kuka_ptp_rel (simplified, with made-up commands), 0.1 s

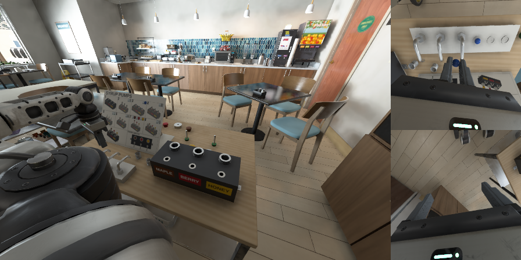R joints -6 137 42 99 -36 105 -142, 311 -256 446, 0 0 -100, 0 100 0, 110. L joints 86 128 -89 90 92 -88 -25, 99 663 130, -1 1 -100, -22 97 1, 16. Torso joints 385. Base. Head 48 32. Camera 100 66 479, 57 63 -54, 74 -67 0

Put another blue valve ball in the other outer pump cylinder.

L: PTP_REL {A1 -0.62, A2 -0.69, A3 1.67, A4 4.63, A5 0.46, A6 -0.84, A7 5.39}
L: GRIP(0.2)
